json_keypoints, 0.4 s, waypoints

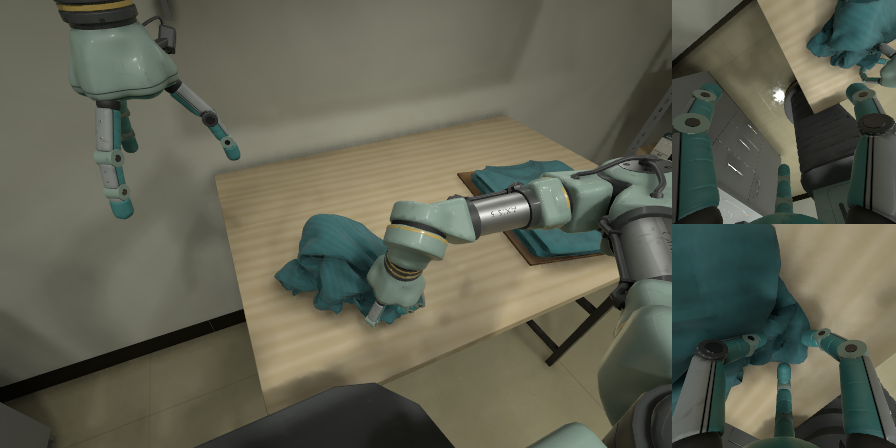R 385 -249 21, 17 0 -99, -99 0 -17, 44, tips 0 -30 147, 26 15 147, -26 15 146. L 496 32 336, 0 0 -100, 0 -100 0, 142, tips 0 82 147, 71 -41 147, -71 -41 147. Base. Head -22 42. Camera 103 -33 550, 68 -28 -68, -38 -92 0
{"right": {"points": [364.3, -249.6, 139.7, 416.4, -249.6, 26.9, 353.2, -249.4, 16.0], "thumb": [0.0, -30.4, 147.1], "index": [26.1, 15.0, 146.8], "middle": [-25.8, 14.9, 146.1]}, "left": {"points": [496.0, 31.4, 456.4, 495.9, -49.5, 336.3, 495.8, 112.6, 336.6], "thumb": [0.0, 82.0, 146.6], "index": [71.1, -41.1, 146.5], "middle": [-71.1, -41.0, 146.5]}, "base": [0.0, 0.0, 0.000], "head": [-0.391, 0.741]}

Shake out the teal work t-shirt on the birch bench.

{"right": {"points": [374.4, -249.3, 135.9, 417.4, -249.2, 19.3, 353.1, -249.1, 13.4], "thumb": [0.0, -30.6, 146.4], "index": [26.2, 15.0, 146.0], "middle": [-25.9, 14.9, 146.0]}, "left": {"points": [495.9, 31.7, 456.5, 495.8, -49.3, 336.5, 495.8, 112.8, 336.6]}}
